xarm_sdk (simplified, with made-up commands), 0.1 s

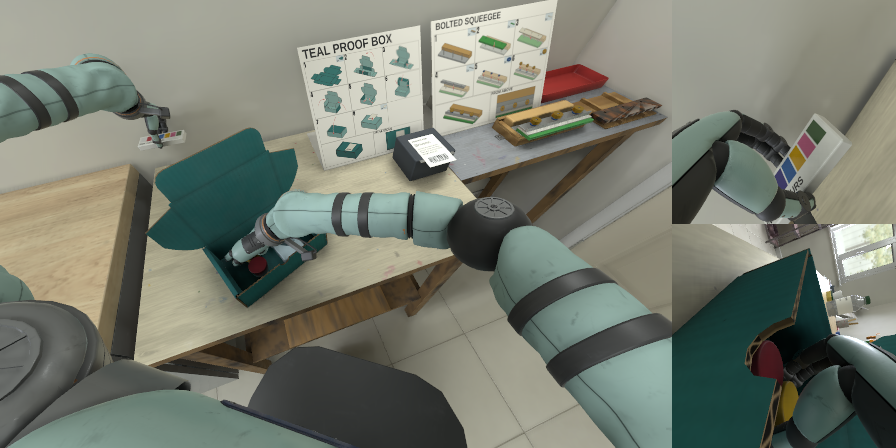R 326 295 15, 21 40 -89, -72 68 13, 34, tips 5 10 103, 18 55 105, 4 58 106. L 540 612 126, -10 18 -98, -88 -47 0, 35, tips 13 -14 105, 18 -62 105, 4 -62 106. Base. Head 15 48. Camera 139 23 504, 54 17 -83, 26 -97 -3
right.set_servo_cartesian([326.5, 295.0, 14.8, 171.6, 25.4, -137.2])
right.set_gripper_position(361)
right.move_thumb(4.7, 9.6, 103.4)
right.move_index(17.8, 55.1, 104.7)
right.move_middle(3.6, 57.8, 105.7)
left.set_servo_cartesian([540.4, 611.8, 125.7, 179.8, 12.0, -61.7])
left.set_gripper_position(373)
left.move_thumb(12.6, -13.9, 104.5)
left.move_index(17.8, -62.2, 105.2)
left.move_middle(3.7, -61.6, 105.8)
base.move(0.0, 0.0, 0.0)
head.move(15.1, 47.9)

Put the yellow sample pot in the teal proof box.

right.set_servo_cartesian([326.8, 294.8, 9.3, 171.9, 25.2, -136.9])
right.set_gripper_position(567)
right.move_thumb(10.8, 0.6, 103.4)
right.move_index(18.8, 74.1, 104.7)
right.move_middle(3.6, 70.8, 104.7)
left.set_servo_cartesian([540.9, 611.9, 125.5, 179.8, 12.0, -61.7])
left.set_gripper_position(213)
left.move_thumb(12.5, -25.9, 102.5)
left.move_index(17.8, -58.0, 104.5)
left.move_middle(3.7, -53.4, 104.0)
base.move(-0.1, 0.0, 0.0)
